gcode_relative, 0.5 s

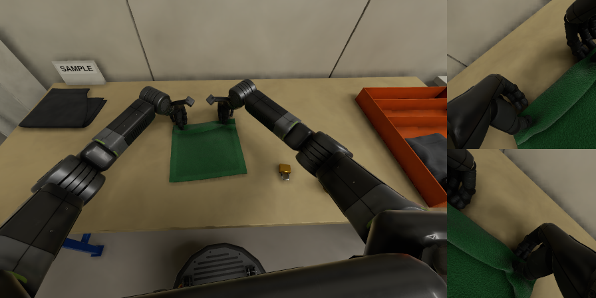R 647 -89 18, -7 11 -99, 98 17 -5, 9, tips 15 31 125, 21 54 125, 4 57 125, -13 52 122, -28 56 109. L 644 80 20, -7 -10 -99, -98 18 5, 18, tips 15 -24 125, 21 -58 125, 4 -56 125, -13 -51 122, -28 -57 110. Base. Head -8 52. Camera 81 -11 585, 58 -9 -81, -14 -99 0

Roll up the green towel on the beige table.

T1 G91 G1 X0.1 Y0.5 Z-0.5 A0.0 B0.0 C0.0 S0.0
T1 M100 (thumb) 0.1 -3.1 0.6
T1 M100 (index) 0.2 -3.8 0.0
T1 M100 (middle) 0.0 -6.7 0.4
T1 M100 (ring) 1.0 -2.6 -0.9
T1 M100 (little) -0.5 -6.1 0.1
T2 G91 G1 X0.0 Y0.0 Z0.0 A0.0 B0.0 C0.0 S7.6
T2 M100 (index) 0.0 7.3 0.3
T2 M100 (middle) 0.0 7.4 0.2
T2 M100 (ring) 0.9 2.6 -0.5
T2 M100 (little) -0.1 5.5 -0.9
